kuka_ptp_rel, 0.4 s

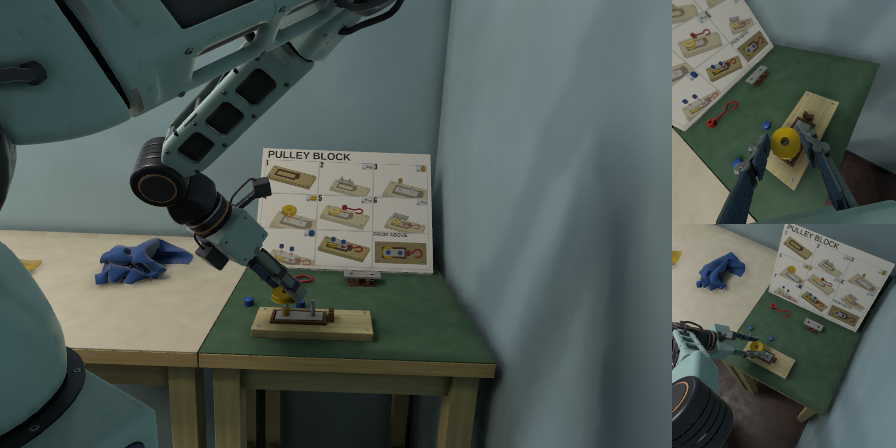R joints 25 59 62 135 -125 76 -46, 502 118 78, 67 -17 -72, -24 -97 0, 48. Torso joints 411. Base. Camera -37 -305 364, 83 50 -25, 53 -85 4

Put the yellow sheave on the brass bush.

PTP_REL {A1 -1.06, A2 1.25, A3 -1.53, A4 -0.38, A5 -1.41, A6 0.42, A7 0.99}
GRIP(40.4)
